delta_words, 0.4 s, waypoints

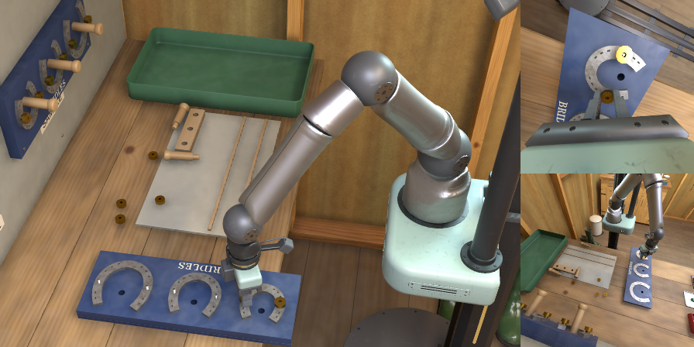R -37 1319 1013, 0 100 0, 26 0 -97, 22. Base. Camera 1373, 0 69 72, 100 0 0

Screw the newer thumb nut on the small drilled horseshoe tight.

R right 0 cw 51 close 22
